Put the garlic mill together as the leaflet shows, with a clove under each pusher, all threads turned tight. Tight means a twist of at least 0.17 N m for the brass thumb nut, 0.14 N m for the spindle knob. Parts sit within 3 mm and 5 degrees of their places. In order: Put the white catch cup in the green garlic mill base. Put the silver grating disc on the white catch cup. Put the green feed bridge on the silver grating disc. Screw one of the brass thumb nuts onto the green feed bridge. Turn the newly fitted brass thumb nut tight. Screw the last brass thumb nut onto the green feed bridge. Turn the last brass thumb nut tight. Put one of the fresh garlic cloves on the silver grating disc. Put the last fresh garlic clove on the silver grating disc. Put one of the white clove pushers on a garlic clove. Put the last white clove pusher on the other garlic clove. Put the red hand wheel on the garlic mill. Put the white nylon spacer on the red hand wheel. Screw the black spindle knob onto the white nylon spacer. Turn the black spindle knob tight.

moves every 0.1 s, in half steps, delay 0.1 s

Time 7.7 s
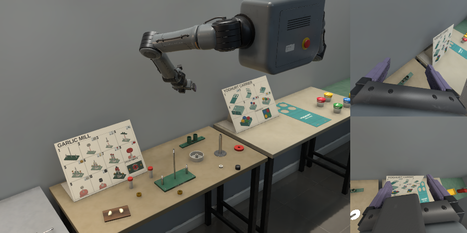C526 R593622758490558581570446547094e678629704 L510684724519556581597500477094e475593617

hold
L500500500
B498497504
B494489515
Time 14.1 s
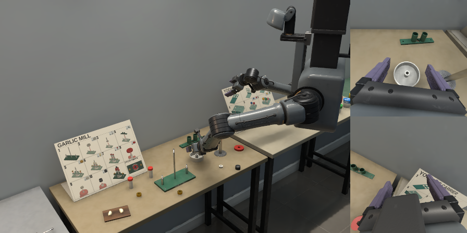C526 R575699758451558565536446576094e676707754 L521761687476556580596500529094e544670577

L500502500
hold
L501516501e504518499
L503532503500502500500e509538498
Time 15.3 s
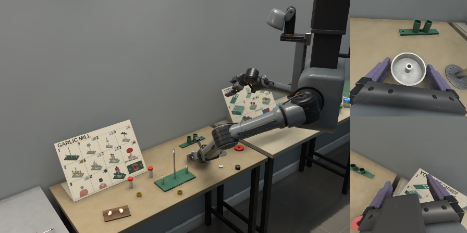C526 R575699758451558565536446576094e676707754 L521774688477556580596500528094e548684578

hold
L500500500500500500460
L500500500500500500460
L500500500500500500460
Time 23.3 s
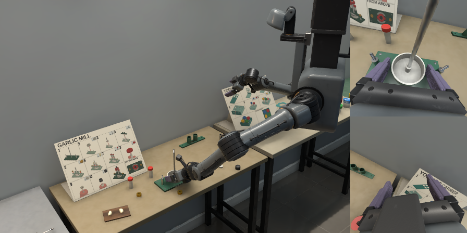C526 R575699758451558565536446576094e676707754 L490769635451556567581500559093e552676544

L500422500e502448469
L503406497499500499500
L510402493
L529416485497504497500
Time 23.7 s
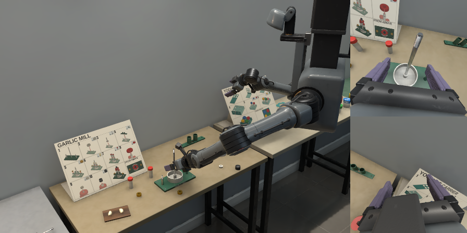C526 R575699758451558565536446576094e676707754 L491748634451556567581500559093e553663534

L548434476493508495500
L567452470492510494500
L578466470491512492500e543486443
L574482487486514491500e527492465
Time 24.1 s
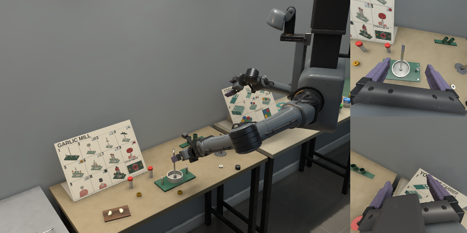C526 R575699758451558565536446576094e676707754 L503738629457561566584500554093e559657525

L562492512484516491500e500486497
L553496541484518491500e474480531
L553500562479520489500
L557504578474524489500
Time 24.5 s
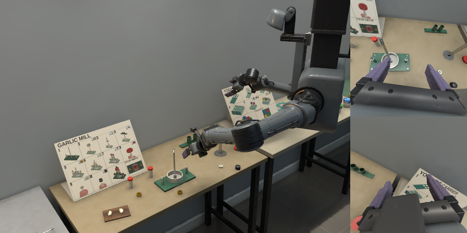C526 R575699758451558565536446576094e676707754 L517735633469571563590500543093e560654523

L559506590471528488500
L558504595469528490500
L560504594468528491500e452460645
L560504594469528493500e466464654
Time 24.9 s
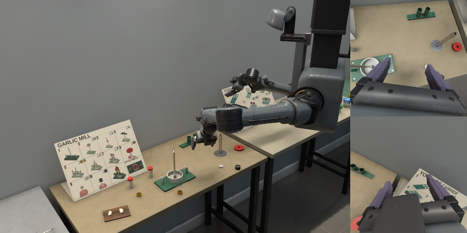C526 R575699758451558565537446576094e676707754 L531737656490587547598500521093e545645555

L560504594468528494500e482468663
L563504597468530497500
L560502597467530500500
L560500594466530501500
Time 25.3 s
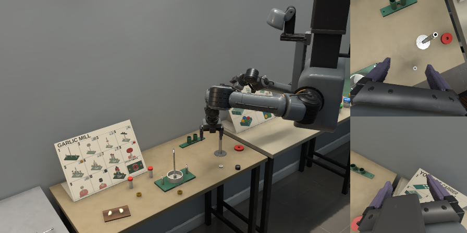C526 R575700758451558565537446576094e676706755 L543737674500596529600500501093e543641582

L559500593467528502500
L551502584471524504500
L540502566477520504500
L526508541486514502500
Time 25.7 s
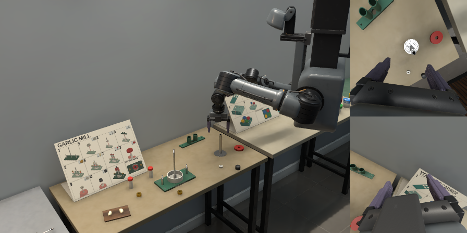C526 R575699759451558565537446576094e676706755 L554738693501600505598500482093e555638618

L513514523493508501500
L505512509
L501506501
L499504499
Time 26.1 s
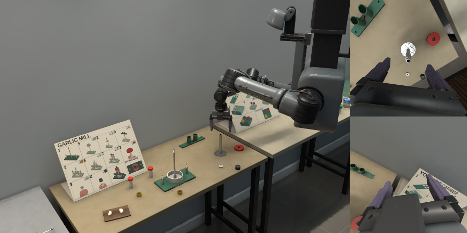C526 R575699758451558565536446576094e676706754 L557740698501600500597499477093e563640629

L499502499499500501500
L500500500
hold
hold
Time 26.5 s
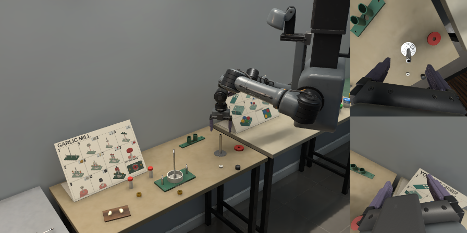C526 R575699758451558565536446576094e676707754 L557740698500600499597500477093e563640630

hold
L500520503503500500460
L500542503503500500460
L501552501500500500460
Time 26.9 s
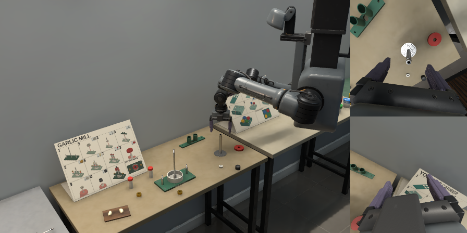C526 R575699758451558565536446576094e676707754 L557743698500600500597500477093e563641630

L501552501
L499544501
L499532501501500501460
L500516500501500501467
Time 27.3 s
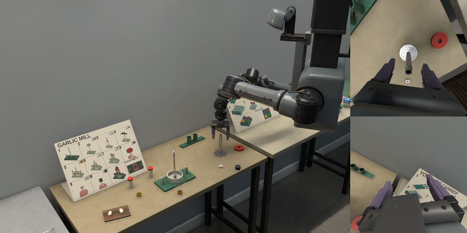C526 R575699758451558565536446576094e676707754 L557753698500600500597500477063e564649632

hold
L500500500
hold
hold
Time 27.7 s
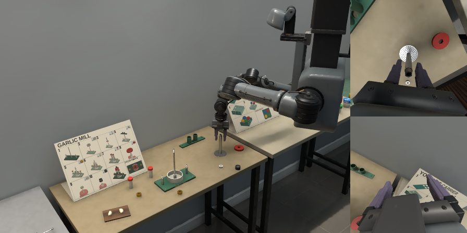C526 R575699758451558565536446576094e676707754 L557755698500600501597500477038e564650632

hold
L500500500500500500463
hold
hold
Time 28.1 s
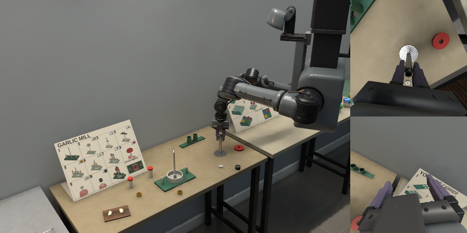C526 R575699758451558565536446576094e676707754 L557755698500600501597500477018e564650632

hold
L500490500
L499472499
L489460488500496500500
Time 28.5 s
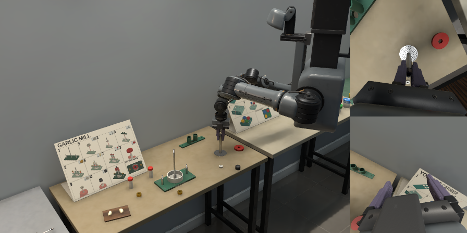C526 R575700758451558565536446576094e676707754 L557753698500600501597500476017e564650632

L476460473499490499500
L461456454499484499500
L447450435500478500500
L438442424500474500500
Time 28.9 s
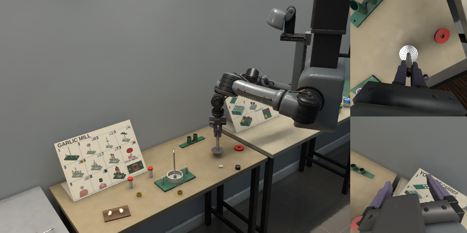C526 R575699759451558565536446576094e676707754 L549742688500600501599500488017e556641621

L435440421499472499500
L436438420499472499500
L436438420500472500500
L434440420500472500500
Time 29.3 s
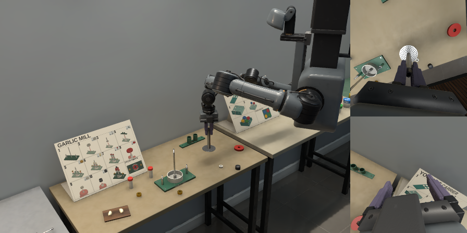C526 R575699758451558565536446576094e676707754 L537730673500600501600500507017e550635607

L434440420500470500500
L436438420497472500500
L436438420497472500500e505456442
L434438420500472500500e509454444
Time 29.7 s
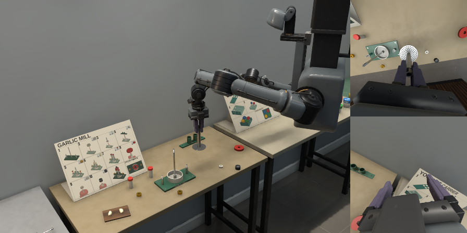C526 R575700758451558565536446576094e676707754 L522717655500600500596500529017e547628590

L434438420500472500500e509466447
L435442421500472500500e508472455
L439448426499474501500e513466467
L444458432499482501500e511472477
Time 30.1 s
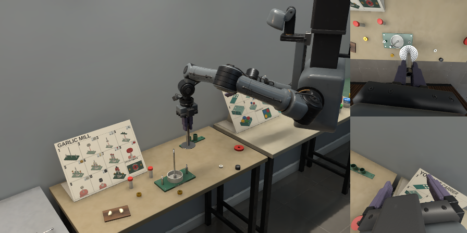C526 R575699758451558565536446576094e676707754 L508704637500600500587500549017e549620578

L450478438500490500500e505488482
L460500452
L477516472
L489520488
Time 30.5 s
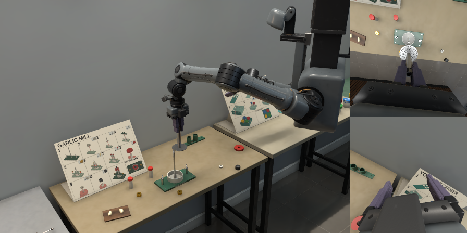C526 R575700758451558565536446576094e676707754 L498701625500600500584499555017e551616574

L497514497
L500504500
hold
hold
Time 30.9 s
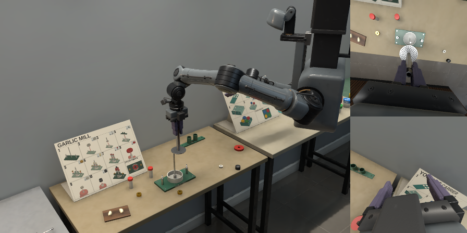C526 R575699758451558565536446576094e676707754 L497703624500600500584500554017e550618573

hold
hold
hold
L489500515
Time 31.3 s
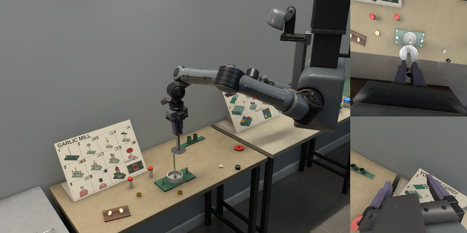C526 R575699758451558565536446576094e676707754 L497703624500600500584500554017e550618573

L480500531
L474502540499498501500
L474504540
L483508526
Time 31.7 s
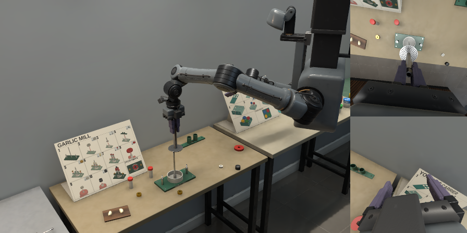C526 R575699759451558565536446576094e676707754 L493704631500600500583500555017e549620582

L491514511
L496516501
L500516500
hold
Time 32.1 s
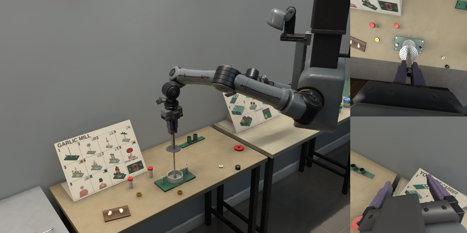C526 R575699758451558565536446576094e676707754 L491707633500600500583501555017e549623587

hold
L501506501
hold
hold
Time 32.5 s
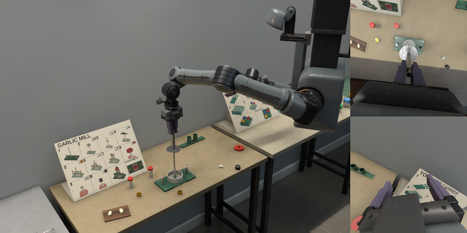C526 R575700758451558565536446576094e676707754 L491707634500600499583501555017e549623587

L503504497
L506504495
hold
L503502497
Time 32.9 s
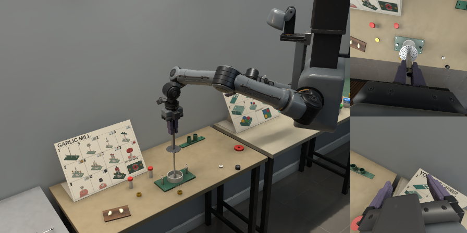C526 R575699758451558565536446576094e676707754 L492707633499600500583501555017e549622586

L498502504
L494502511
hold
hold
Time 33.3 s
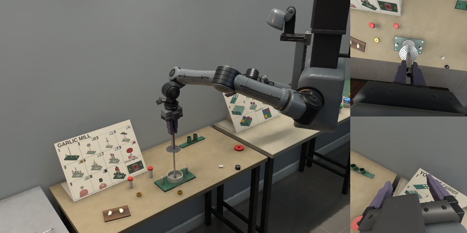C526 R575699758451558565536446576094e676707754 L491707634500600499583501555017e549623588

L503498500503500500500
L507498499
L507498499
hold
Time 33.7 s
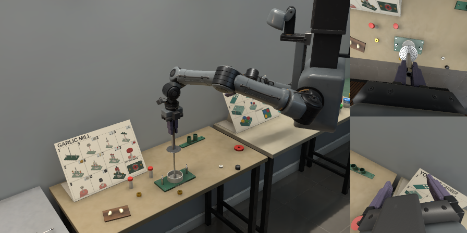C526 R575699758451558565536446576094e676707754 L492707634499600500583501555016e549623586

L497500497
L492500494
L492500494
L496498496
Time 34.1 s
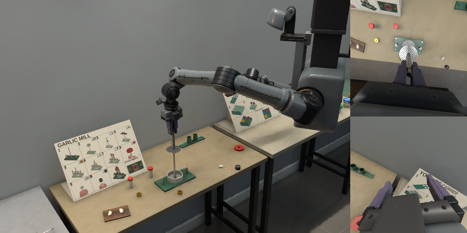C526 R575699759451558565536446576094e676707754 L491707634500600501583499555016e548623586

L500500497
L503502500
hold
hold
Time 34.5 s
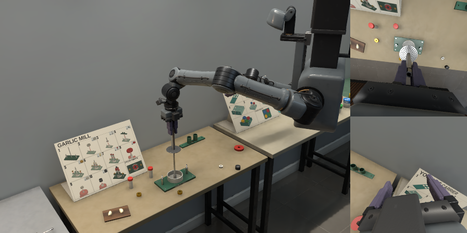C526 R575699758451558565536446576094e676707754 L491707634500600501583500555016e548623586

hold
L500510500
L500522500
L500524500
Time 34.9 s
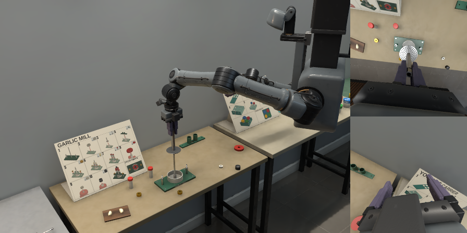C526 R575699758451558565536446576094e676707754 L491710634500600501583500555016e548625586

L499518499
L499508499
hold
hold
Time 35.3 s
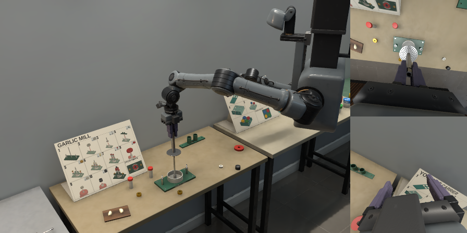C526 R575699758451558565536446576094e676707754 L491712634500600501583499555016e548626586

L502504496499500501500
L505502493
hold
hold
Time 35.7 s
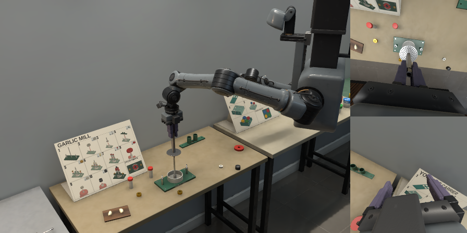C526 R575699759451558565536446576094e676707754 L491712633499600502583500555016e547625585

L499502501
L495502507
L495502507
L498502504
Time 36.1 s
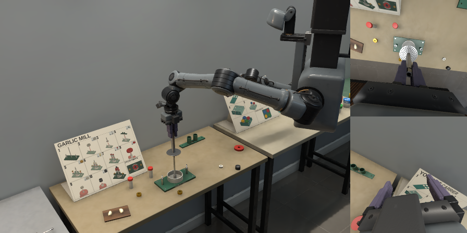C526 R575699758451558565536446576094e676707754 L491712634500600500583500555016e548626587

L503500500
L507498499
hold
hold
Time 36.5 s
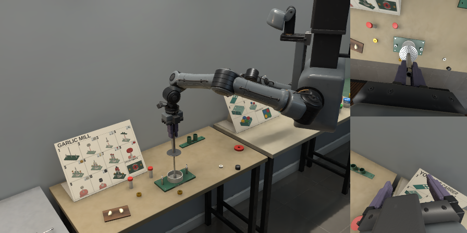C526 R575699758451558565536446576094e676707754 L492712634499600500583501555016e548626586

L497498497
L491500492
hold
hold
